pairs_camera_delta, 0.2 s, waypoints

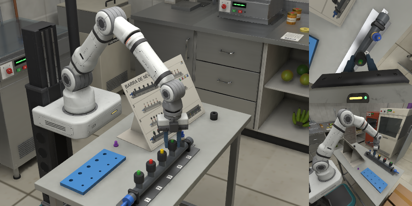R 68 155 1635, 1 89 46, 100 -5 8, 34. Camera 987, -1 -89 -46

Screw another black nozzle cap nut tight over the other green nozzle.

position x=-1 y=+1 z=+0 rotation rx=+0.3 ry=+27.2 rz=+14.9 grip=-10
